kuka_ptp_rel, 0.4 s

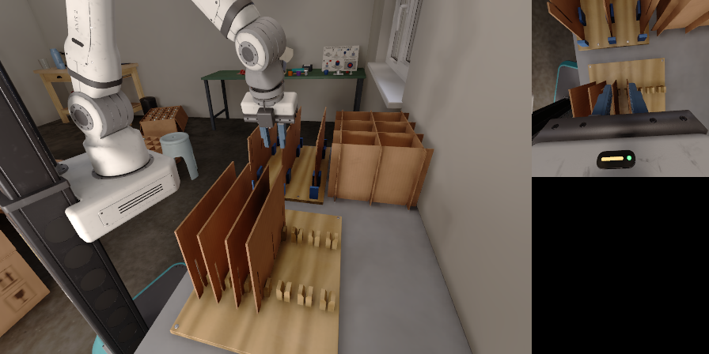R joints 75 18 117 25 49 -111, 242 -411 265, 30 10 -95, 32 -95 0, 28. Torso joints 524. Base. Camera -224 -718 502, 69 51 -52, 56 -82 -6

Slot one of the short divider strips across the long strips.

PTP_REL {A1 9.18, A2 4.66, A3 -4.57, A4 -1.92, A5 2.29, A6 -7.58}
